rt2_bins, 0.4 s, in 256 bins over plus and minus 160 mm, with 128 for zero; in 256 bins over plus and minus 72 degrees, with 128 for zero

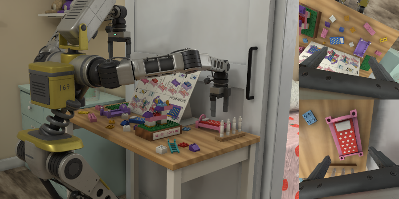R 560 -381 88, 1 -1 -100, 100 5 1, 102. L 338 48 324, 0 0 -100, 0 100 0, 110. Base. Camera -848 -1238 498, 72 66 -21, 68 -74 1

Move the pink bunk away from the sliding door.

0 128 129 123 129 128 128 19 128 128 128 128 128 128 0 128 128 128
